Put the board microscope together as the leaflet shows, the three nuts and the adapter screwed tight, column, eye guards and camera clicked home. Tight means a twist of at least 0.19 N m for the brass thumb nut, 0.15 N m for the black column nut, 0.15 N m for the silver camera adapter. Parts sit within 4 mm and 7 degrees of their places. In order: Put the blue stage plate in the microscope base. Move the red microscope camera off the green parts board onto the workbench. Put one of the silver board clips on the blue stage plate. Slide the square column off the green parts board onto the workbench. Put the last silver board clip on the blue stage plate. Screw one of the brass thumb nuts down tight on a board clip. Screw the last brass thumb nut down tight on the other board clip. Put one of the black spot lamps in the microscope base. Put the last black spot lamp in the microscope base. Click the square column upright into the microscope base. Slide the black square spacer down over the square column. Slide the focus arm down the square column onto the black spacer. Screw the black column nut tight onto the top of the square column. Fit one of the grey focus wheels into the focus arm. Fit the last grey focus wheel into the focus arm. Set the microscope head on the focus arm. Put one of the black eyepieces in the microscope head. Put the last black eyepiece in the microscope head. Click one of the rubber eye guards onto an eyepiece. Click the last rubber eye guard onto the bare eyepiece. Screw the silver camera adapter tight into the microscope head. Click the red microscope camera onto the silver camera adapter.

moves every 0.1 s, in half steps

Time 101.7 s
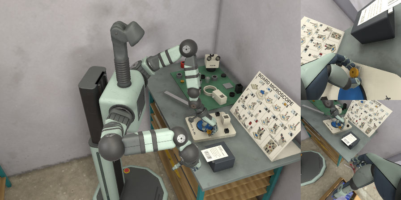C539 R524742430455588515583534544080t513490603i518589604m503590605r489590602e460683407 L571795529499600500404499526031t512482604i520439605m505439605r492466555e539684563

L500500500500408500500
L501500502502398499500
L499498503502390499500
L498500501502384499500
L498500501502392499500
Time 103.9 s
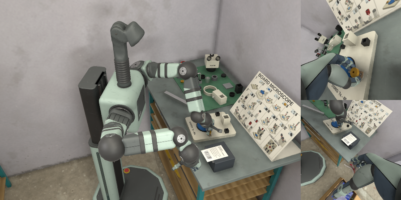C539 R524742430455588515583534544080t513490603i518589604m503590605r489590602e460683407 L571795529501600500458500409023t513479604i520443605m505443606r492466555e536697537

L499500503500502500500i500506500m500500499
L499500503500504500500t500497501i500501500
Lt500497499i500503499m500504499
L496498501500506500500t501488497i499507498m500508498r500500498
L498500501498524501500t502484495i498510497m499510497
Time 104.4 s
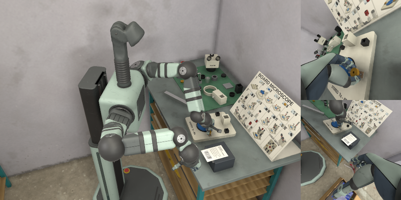C539 R524742430455588516583534544080t513490603i518589604m503590605r489590602e460683407 L571795529501600500455501411019t513476604i520445606m505445605r492466555e535697537

L499500503498548501500r500500497e502480518
L499498503500578500500t501483494i498510496m500510496
L499498503500600500500m500509497r500500498
L498500501498610501500t501481493i499510497r500500498
L498500501496610501500t501479492i499511497m500510496r500500498
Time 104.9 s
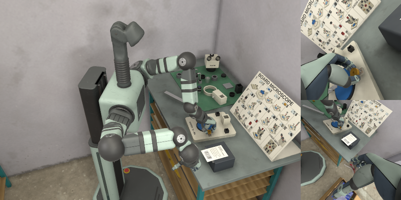C539 R524742430455588516583534544080t513490603i518589604m503590605r489590602e460683407 L571795529500600500406500466017t514476604i520446605m505446605r492466551e535688546

L499498503498600501500r500500498
L498498501497590499500i498512496m500511495r500500498
L500500500498584501500r500500498
L500500500498584501500
L498498501498584501500e511514593
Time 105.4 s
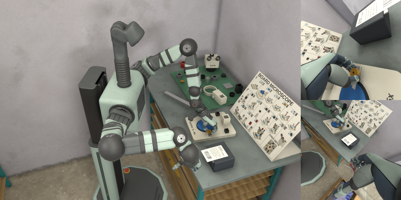C539 R524742430455588516583534544080t513490603i518589604m503590605r489590602e460683407 L571795529499600500413500548017t513476604i520447605m505447604r492466548e540684571

L498498501498592501500t500478492m500510496r500499499
L497498499498604501500
L497498499497612499500
L499498498497614499500
L499498498498614501500i499510497r500499499
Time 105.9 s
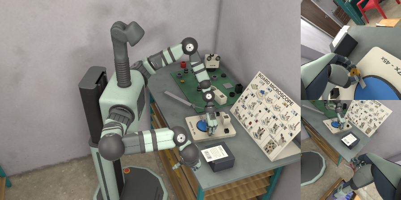C539 R524742430455588515583534544080t513490603i518589604m503590605r489590602e460683407 L571796529499600500479500598017t513476604i519447605m505446605r492465548e542690581

L499498498500612500500
L499498498500612500500
L497498499498612501500
L497498499498614501500
L497500499500612500500
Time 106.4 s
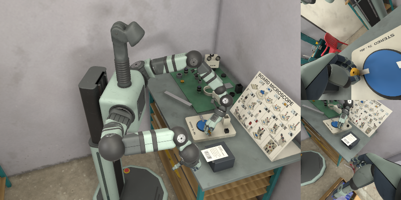C539 R524742430455588515583534544080t513490603i518589604m503590605r489590602e460683407 L571795529499600500582501558017t513476604i520446605m505446605r492464547e547703566

L497500499500612500500
L497498499500612500500
L497500499499600498500
L497500499499582498500
L497498499502552499500
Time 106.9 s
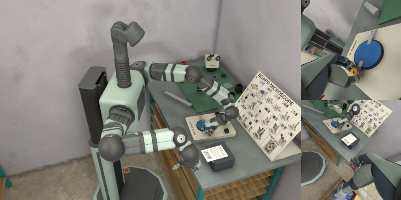C539 R524742430455588516583534544080t513490603i518589604m503590605r489590602e460683407 L571796529500600500594500466017t513475604i520446605m505446605r492464547e544711547

L497498499502522499500
hold
hold
Lt500480493i498511496
L498498501500496500500t500490497i499505498m500505498
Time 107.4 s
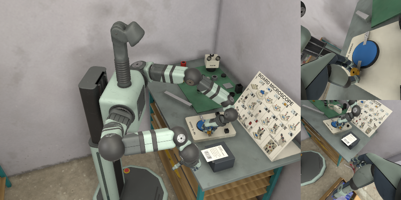C539 R524742430455588515583534544080t513490603i518589604m503590605r489590602e460683407 L571795529500600501590501457017t513475604i520446605m505446605r492464547e543712544

L498500501500490500500t500501500i500499500m500500501
L496500501499474498500m500499500
L496498501499456498500t500501500
L499498503500428500500i500499500m500499499
L499500503500402500500t500501500
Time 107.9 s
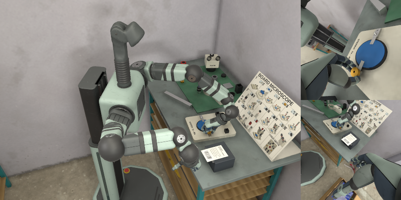C539 R524742430455588516583534544080t513490603i518589604m503590605r489590602e460683407 L571795529500600501600500491021t512478604i521444606m505444605r492464547e546710552

L497500503499390498500t500505500i500495500m500495500r500500501
L497498503499390498500t500506500i499494499r500501504
L496496501499390498500t500504500i499496499r500502506e497452576
L498498501500390500500t500501500i499499500r500502506
L499498503500388500500r500501505
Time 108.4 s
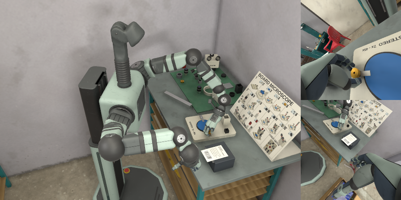C539 R524742430455588516583534544080t513490603i518589604m503590605r489590602e459683407 L571796529499600501558499582031t512483604i520438605m505440605r492466552e546698572

L499498503501388497500
L498498501501390497500
L498500501500390500500
L501500502500388500500
L501498502501390497500
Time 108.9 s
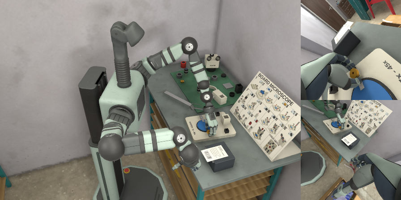C539 R524742430455588515583534544080t513490603i518589604m503590605r489590602e460683407 L571796529498600501457499590031t512482604i519439605m505439605r492466555e541688581

L500498500501400497500e493480458
L500498500501408497500
L500500500502414499500
L500500500502416499500
L500498500499416498500
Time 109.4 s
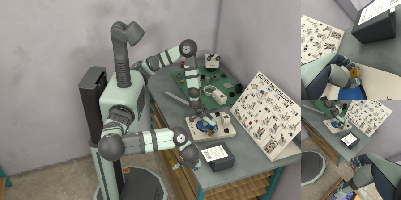C539 R524742430455588515583534544080t513490603i518589604m503590605r489590602e460683407 L571796529498600500403498526031t512482604i519439605m505439605r492466555e538684563

L501498502501408497500
L499500503502398499500
L498500501502392499500
L498502501502388499500
L498500501500398500500
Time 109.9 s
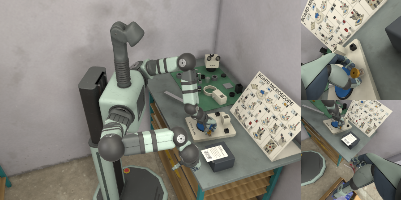C539 R524742430455588515583534544080t513490603i518589604m503590605r489590602e460683407 L571795529500600499422499437031t512482604i519439605m505439605r492466555e535691542

L496500501500416500500
L496500501500446500500
L496500501500478500500
hold
hold
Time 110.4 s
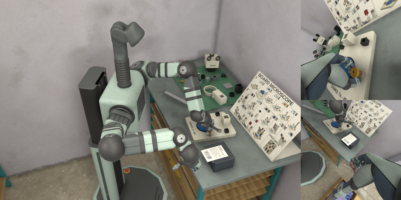C539 R524742430455588515583534544080t513490603i518589604m503590605r489590602e460683407 L571795529500600499455499410031t512482604i519439605m505439605r492466555e536697538

hold
L501500502503502501500t500497500i500504500m500503500
Lt500496500i500505500m500505500
L499498503502502499500t500496500i500505500
Lt500496500i500505500m500505500
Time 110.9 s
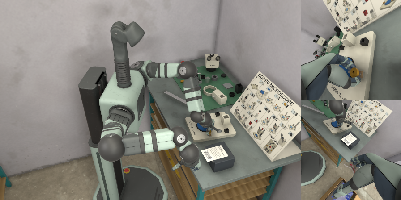C539 R524742430455588516583534544080t513490603i518589604m503590605r489590602e460683407 L571796529500600500455500411024t512480604i519443605m505443605r492466555e535697537

L499498503500502500500t500497500i500505500m500505500
Lt500497500i500501500m501500500
L498500501500502500500t500496499i500503499m500502499
L498500501499506498500t501487496i499507497m500506497r500500498
L499500503499526498500t502479493i499512496m499511495
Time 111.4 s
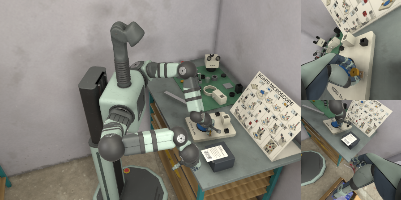C539 R524742430455588515583534544080t513490603i518589604m503590605r489590602e460683407 L571796529500600501452501412019t513476604i520445605m505445605r492466555e535697537

L499498503498548501500t502478492i498512496m500512495r500500497e502478520
L499498503498576501500i498512496
L499498503500600500500m500511496r500500498
L499498503500610500500r500500498
L499500503498608501500r500500498
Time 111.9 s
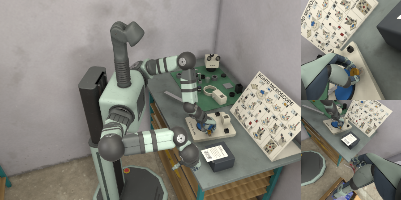C539 R524742430455588516583534544080t513490603i518589604m503590605r489590602e460683407 L571796529500600501405500469017t513476604i520446605m505446605r492466551e535687546

L499498503498598501500
L499500503498588501500r500500498
L498500501498584501500e515494592
L498498501498584501500
L500498500498586501500t502478492r500499499
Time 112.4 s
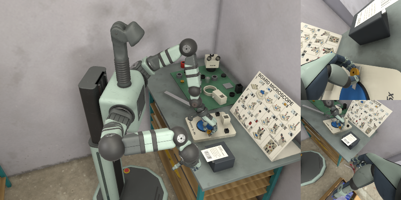C539 R524742430455588516583534544080t513490603i518589604m503590605r489590602e460683407 L571796529500600500410500543017t513476604i520446605m505446605r492466549e539684570

L500498500498594501500
L500498500497604499500
L500498500497610499500
L500498500498612501500r500499499
L497498499498612501500
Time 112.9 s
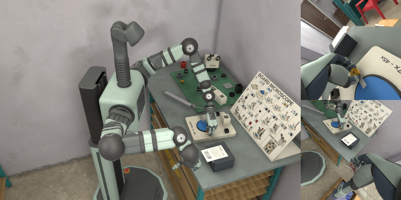C539 R524742430455588515583534544080t513490603i518589604m503590605r489590602e460683407 L571796529500600500492500600017t514476604i520446605m505447605r492465548e543690579

L497498499500612500500
L498498501500612500500
L498498501500612500500
L498500501500612500500
L498500501500610500500
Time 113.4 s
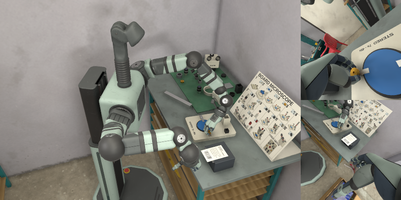C539 R524742430455588515583534544080t513490603i518589604m503590605r489590602e460683407 L571796529500600500576500565017t514476604i520446605m505446605r492464547e547703565

L498498501500610500500
L498500501500610500500
L498500501500596500500
L498498501500578500500
L498498501500548500500
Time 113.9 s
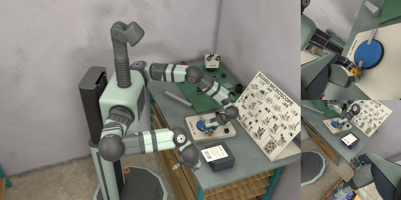C539 R524742430455588516583534544080t513490603i518589604m503590605r489590602e460683407 L571796529499600500595500467017t514476604i520446605m505446605r492464547e545712547

L499498503502518499500t500478491r499499500
hold
hold
L498498501500496500500t500481493i499511497m500510496
L498498501500490500500t500491498i499505499m500505498
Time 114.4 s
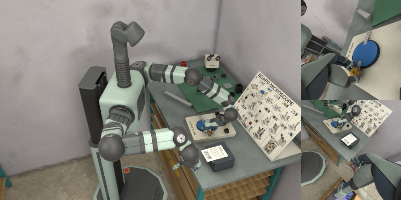C539 R524742430455588515583534544080t513490603i518589604m503590605r489590602e460683407 L571796529499600501592501461017t513475604i520446605m505446605r491464547e544713546

L498498501499476498500t501500500i499500500m500501500
L497500503499458498500t500501500i499500500m499500500
L497500503499428498500i500499500m500500499
L499498503500400500500t500501500m500499500
L499498503500390500500t501501500i500499500m500498500
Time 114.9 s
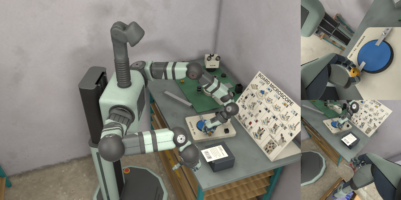C539 R524742430455588516583534544080t513490603i518589604m503590605r489590602e460683407 L571796529500600501599500514021t512478604i520443606m505444605r491463547e547709556

L497498503499388498500t501505500i500495499m500495500r500501501
L496498501499388498500i500494499r500501504
L496498501500390500500i500496500
L498498501500390500500t500501500i500499500r501501505
L500498500501388497500i500501500r501501504e483456552
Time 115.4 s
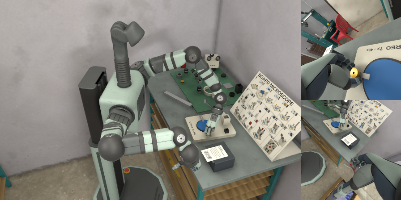C539 R524742430455588516583534544080t513490603i518589604m503590605r489590602e460683407 L571796529499600501537500593031t513482604i520438605m505439605r491465551e545695572

L501500502501388497500r500501504
L499498503501390497500
L499498503502388499500
L498498501500390500500
L500500500499400498500
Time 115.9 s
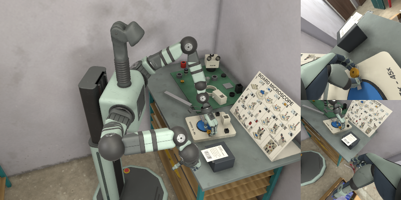C539 R524742430455588515583534544080t513490603i518589604m503590605r489590602e460683407 L571796529498600501437498578031t513482604i520439605m505439605r491466555e540685576

L500500500501408497500
L500498500501414497500
L500498500501416497500
L500498500502416499500
L500500500502408499500
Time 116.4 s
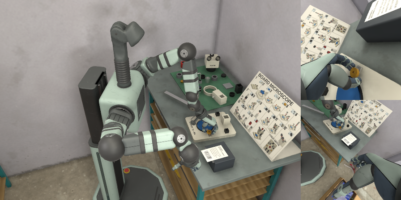C539 R524742430455588515583534544080t513490603i518589604m503590605r489590602e460683407 L571796529499600500400499508031t513482604i520439605m505439605r491466555e536683554

L501500502502394499500
L501500502502388499500
L500500500502386499500e504550453
L497500499500398500500e517558476
L496502501500418500500
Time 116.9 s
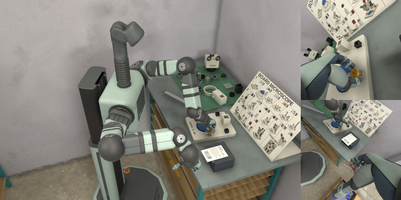C539 R524742430455588515583534544080t513490603i518589604m503590605r489590602e460683407 L572795529499600499438499421031t513482604i520439605m505439605r491466555e535694539

L497502503500450500500
L496500501500480500500
L496498501
hold
Lm500501500
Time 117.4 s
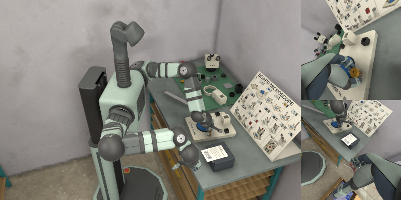C539 R524742430455588515583534544080t513490603i518589604m503590605r489590602e460683407 L571796529500600499458499409031t513482604i520439605m505439605r491466555e536697538

L499498503502502499500t500497500i500504500m500504500
L499498503503502497500t500496500m500505500
L499498503501502497500i500504500m500505500
L499498503500504500500t500497500i500504500m500505500
Lt500497500i500504500m500503500
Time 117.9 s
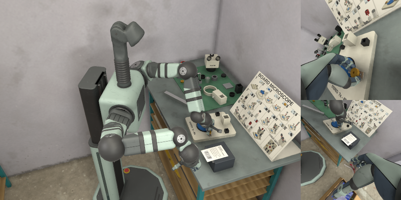C539 R524742430455588516583534544080t513490603i518589604m503590605r489590602e460683407 L571795529501600500456501410022t513479604i520444605m505444606r491466555e536697537

L499500503500502500500t500497500i500504500m500500499
Lt500499500i499500500m500502499
L496500501500502500500t500490498i499504499m500507498r500500499
L496500501500518500500t501483495i499507498m500510497r500500497
L498500501500542500500i499508497
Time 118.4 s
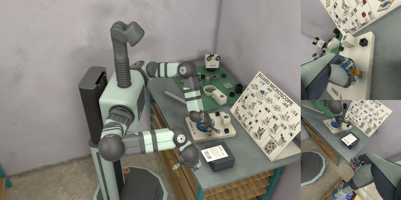C539 R524742430455588516583534544080t513490603i518589604m503590605r489590602e460683407 L571796529501600501447501415018t514476604i520445605m505445605r491466553e535697537

L499498503498570501500t501483495i499510497m500510496
L499498503498594501500t500485495i499509497r500500498
L499500503498606501500t500484495r500500498e506462553
L499500503498610501500t500481494i498509498m499511496r500500498
L499500503498602501500t501479492i498510497m499512495r500500498
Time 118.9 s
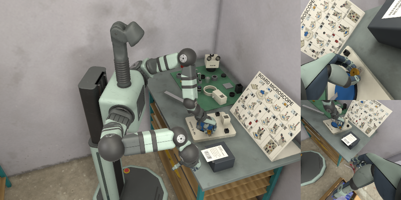C539 R524742430455588516583534544080t513490603i518589604m503590605r489590602e460683407 L571796529500600500400500490018t514476604i520446605m505446605r491466550e536686549

L499500503498590501500t501477492i498511497m500513495r500499498e514480584
L499500503498582501500r500499498
L499500503498582501500t500478492r500499498
L499500503498582501500
L499500503498588501500
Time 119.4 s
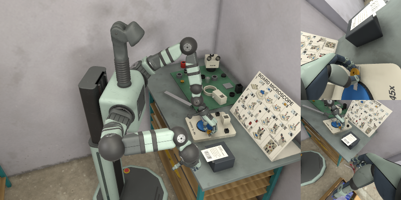C539 R524742430455588516583534544080t513490603i518589604m503590605r489590602e460683407 L571796529500600500422500563017t514476604i520447605m506446606r491465548e540684572

L498500501498600501500
L500500500497608499500
L501498502497610499500
L501498502498612501500
L500500500500612500500
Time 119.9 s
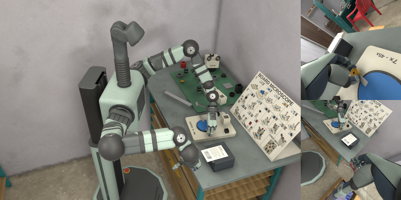C539 R524742430455588515583534544080t513490603i518589604m503590605r489590602e460683407 L571796529499600499513501599017t514476604i520447605m506446606r491465547e543691579

L500500500500610500500
L500500500500610500500
L500500500500612500500
L500500500500612500500
L500500500500610500500
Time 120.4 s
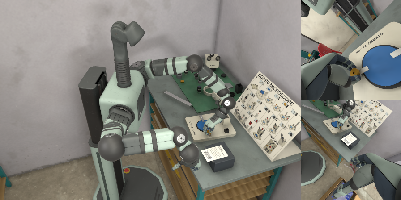C539 R524742430455588515583534544080t513490603i518589604m503590605r489590602e460683407 L571796529499600500588501548017t514476604i520447605m506446606r491465547e547705564

L500500500500610500500
L500500500500604500500
L500500500500586500500
L497500499499560498500
L498500501499530498500t499478491r500499499
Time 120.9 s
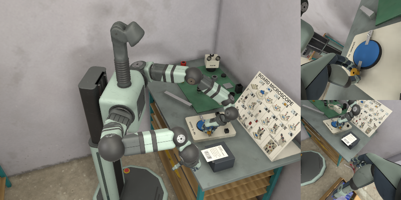C539 R524742430455588516583534544080t513490603i518589604m503590605r489590602e460683407 L571796529499600500593501464017t514476604i520447605m506446606r491464547e545713547

Lt499479492i499509497m499512495
Lt498481493i499508497m499511495
L497498499502500499500t498484495i499507498m499509496
hold
L498500501m499510496
Lt499481493i498509497m500512495
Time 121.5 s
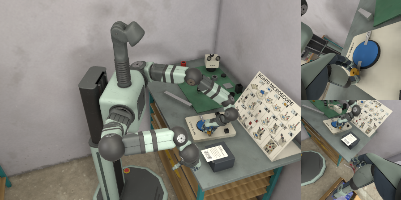C539 R524742430455588515583534544080t513490603i518589604m503590605r489590602e460683407 L571796529499600501593501462017t513476604i521446605m505446606r491464547e544713546

Lt499488496i499506498m500507497
L498500501500494500500t500498500i500501500m500501500
L498498501499486498500t500501500i500499500m500499500
L498498501499472498500i500499500
L498500501500450500500t500501500i500499500m500499500
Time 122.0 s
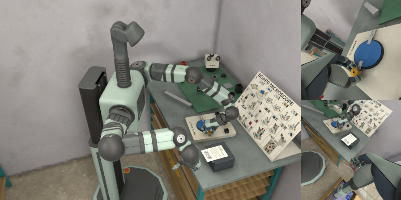C539 R524742430455588516583534544080t513490603i518589604m503590605r489590602e460683407 L571796529500600501596501473021t513478604i521444606m505444606r491464547e545713548

L497500503500418500500t500501500i500499500
L497498503499396498500t500504500i500496500m500496500
L497498503499390498500t500505500i499494499m500495499r500501503
L497498503499390498500i499496499r500501504
L498498501500388500500t500502500i499498500r500501504
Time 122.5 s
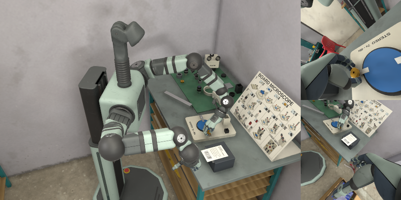C539 R524742430455588515583534544080t513490603i518589604m503590605r489590602e460683407 L571796529500600501573500568031t513482604i520439605m505439605r491465550e547702565

L498498501500388500500r500501505
L498498501499390498500
L499498503501390497500i500501500r500501504e481456546
L499498503502388499500
L499498503502388499500
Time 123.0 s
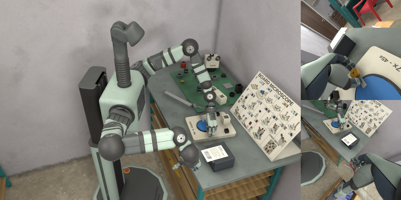C539 R524742430455588516583534544080t513490603i518589604m503590605r489590602e460683407 L571796529499600501486499599031t513483604i520439605m505439605r491466555e542689578

L500500500501388497500
L500500500501394497500
L500498500501406497500
L500498500499414498500
L500498500499416498500
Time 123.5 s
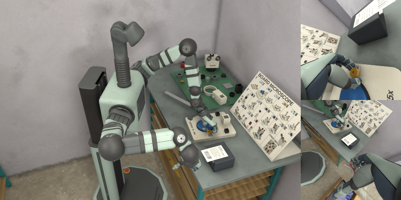C539 R524742430455588515583534544080t513490603i518589604m503590605r489590602e460683407 L571796529499600500412499547031t513483604i520439605m505439605r491466555e538683567

L501500502502416499500
L500500500502414499500
L500500500502404499500
L500500500502394499500e491538427
L498500501502388499500e509554455
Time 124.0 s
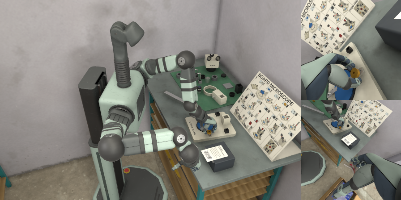C539 R524742430455588516583534544080t513490603i518589604m503590605r489590602e460683407 L571795529500600500411499454031t513483604i520439605m505439605r491466555e534687544

L498500501502388499500
L497502503500402500500
R499498503 L496500501500424500500
L496500501500456500500
hold
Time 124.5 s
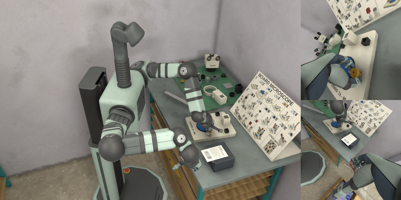C539 R524742430455588515583534544080t513490603i518589604m503590605r489590602e460683407 L571796529500600499460499408031t513483604i520439605m505439605r491466555e536698538

hold
L499498503
L498498501500500500500t500499500i500502500m500501500
L498498501502500499500t500496500i500505500m500505500
L500498500502502499500t500495500i500505500
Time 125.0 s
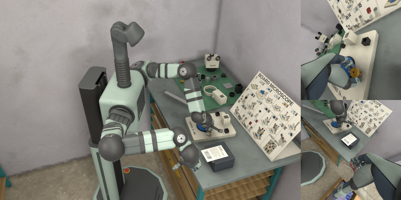C539 R524742430455588516583534544080t513490603i518589604m503590605r489590602e460683407 L571796529500600500460500408026t513481604i520442605m505441605r491466555e536698537

Li500505500m500505500
L499500503500502500500t500496500i500506500m500505500
L497500503500504500500t500497500i500501500m501500500
Lt499500500i500502500m500501500
Lt500492498i499505498m500504498r500500499
